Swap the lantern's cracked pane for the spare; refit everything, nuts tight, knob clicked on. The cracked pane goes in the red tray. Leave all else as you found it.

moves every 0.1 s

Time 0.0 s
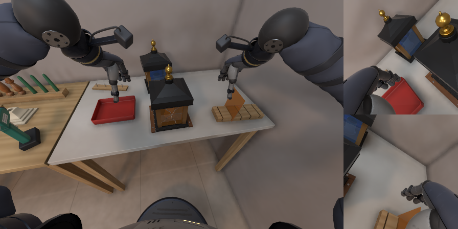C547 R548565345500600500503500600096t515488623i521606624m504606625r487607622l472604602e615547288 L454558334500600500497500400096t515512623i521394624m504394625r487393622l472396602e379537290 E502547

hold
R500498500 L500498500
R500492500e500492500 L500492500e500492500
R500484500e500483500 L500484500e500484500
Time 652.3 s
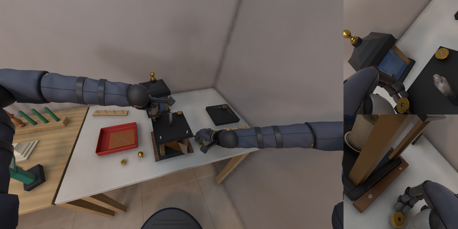C545 R538645337501600504454497589034t515522624i524571625m506571625r490540566l479539559e615558289 L477603350501600500488500401019t515470624i524436625m507437625r490457556l478458551e401533304 E500545

L501501501500446500500t502489497e547496521
L500501501499446501500
L500500501499446501500
L500501500499446501500t503487497e545501512
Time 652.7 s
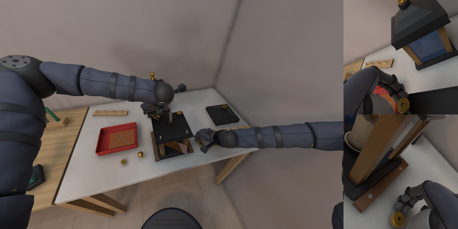C545 R538645337501600505454496589033t515523624i524571625m506571625r490540566l479539559e615558289 L477603350501600501569500428019t515471624i523437625m507437625r490457556l478458551e419533312 E500545

L500501500499446501500e544496508
L500501500499446501500t503487496m499505498e539500506
Rt501498501 L500501500499446500500e535500504
L500501500499446500500t502489497m500504498e532497501
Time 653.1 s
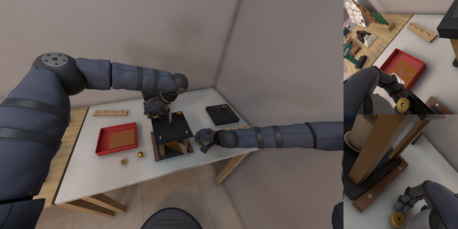C545 R537645337501600505454496589033t515523624i524571625m506571625r490540566l479539559e615558289 L477603350500600501599500488018t515470624i523436625m506437625r490457556l478458551e435532315 E500545

L500500500499454500500t502487496i499505498m500505498e524500501
Rt500498501 L500500500499474500500t503481494i499508498m500507497
Lt503479493i499509497m500509496
Lt503477492i499510497
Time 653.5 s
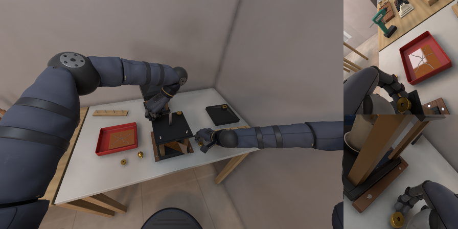C545 R537645337501600504454497589034t515522625i524571625m506571625r490540566l479539559e615558289 L477603350500600501592500539018t515470624i523437625m506437624r490457556l478458551e441532315 E500545

Rt500498500 Lt503478493
hold
L499498500
L499496500t502481494i498508498m499508498
Lt502483494i498507498m499507498
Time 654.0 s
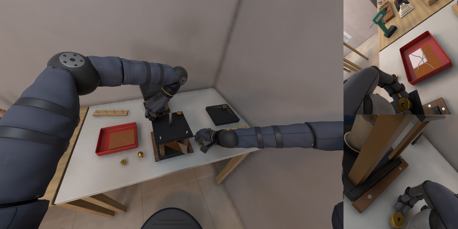C545 R537645337501600504454497589034t515522625i524571625m506571625r490540566l479539559e615558289 L477603350500600501592500539018t515470624i524437625m506437624r490457556l478458551e441532314 E500545

Lt502485495i499506498m500506498
Lt502488496i499505498m500504498
Lt502489497i499504499
Rt500499500 L500498500t501493498i499502499m500502499
L500500500t500498500i500501500m500501500
L500502500t500501500i500499500m500499500
Lt500502500i500498500m500498500
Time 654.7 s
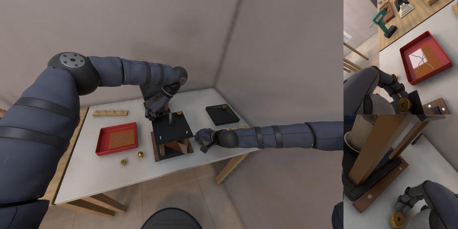C545 R538645337501600504454497589034t515522624i524571625m506571625r490540566l479539559e615558289 L477603350500600501592500539020t515471625i523436625m506437625r490457556l478458551e441533315 E500545

L500501500500508500500t500503500i500496500m500496500
L500501500500529500500t500504500i500496500m500496500e493488496
Rt500499500 L500500500500547500500i500498500m500497500
L500499500500554500500i500499500m500498500r500502503l501502502
